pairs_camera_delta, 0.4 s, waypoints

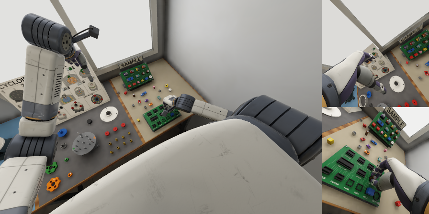R 44 14 752, 0 51 86, -53 -73 43, 6, tips 14 35 123, 23 56 125, 5 57 124, -10 43 56, -22 41 51. L -313 -156 509, 0 52 86, 53 73 -44, 96, tips 15 12 123, 21 -106 124, 4 -106 125, -13 -107 122, -28 -104 102. Base. Camera 690, 0 -52 -86

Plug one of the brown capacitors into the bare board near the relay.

R: position x=+1 y=-1 z=-3 rotation rx=-0.6 ry=+0.2 rz=-0.1 grip=-6 thumb thumb_x=+3 thumb_y=+28 thumb_z=-12 index index_x=-2 index_y=-13 index_z=-5 middle middle_x=+0 middle_y=-11 middle_z=-5 ring ring_x=+0 ring_y=+0 ring_z=+0 little little_x=+1 little_y=-1 little_z=+1 | L: position x=+0 y=-2 z=+3 rotation rx=-0.2 ry=+0.0 rz=+0.0
